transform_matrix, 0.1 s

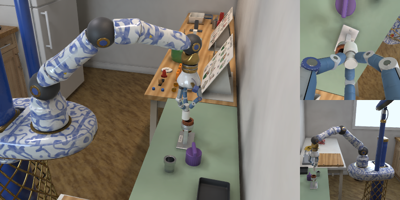R 597 104 212, 2 0 -100, -97 23 -2, 18, tips 0 -16 146, 15 9 146, -15 8 146. Camera 581 -925 808, -11 86 -49, 99 14 2
matrix: -0.226 -0.974 0.017 0.597 -0.974 0.226 -0.003 0.104 -0.001 -0.017 -1.000 0.212; gripper: 0.018; thumb: 0.000 -0.016 0.146; index: 0.015 0.009 0.146; middle: -0.015 0.008 0.146

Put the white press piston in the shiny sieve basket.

matrix: -0.316 -0.949 0.011 0.582 -0.949 0.316 -0.005 0.055 0.001 -0.012 -1.000 0.197; gripper: 0.003; thumb: 0.000 -0.001 0.139; index: -0.003 -0.001 0.135; middle: 0.004 -0.003 0.135
